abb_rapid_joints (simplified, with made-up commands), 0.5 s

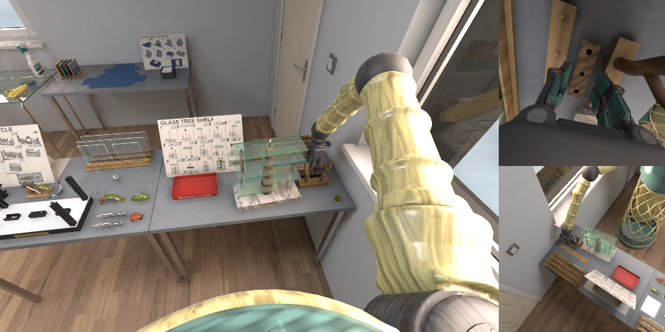R joints 105 35 0 67 -15 -36 -98, 773 -649 61, 0 0 -100, -97 26 0, 45. Torso joints 810. Base. Head -23 45. Camera 126 -33 893, 65 -27 -71, -38 -92 0
MoveAbsJ [104.6,35.4,0.2,67.0,-14.7,-35.9,-97.5], v10, fine, tool0;
g_MoveTo 44.6;
Set_torso [809.7];
Set_base [0.0,0.0,0.0];
Set_head [-22.6,44.8];

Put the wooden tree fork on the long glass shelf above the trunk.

MoveAbsJ [99.5,35.4,2.7,63.7,-14.1,-34.9,-98.1], v100, fine, tool0;
Set_head [-22.5,44.8];
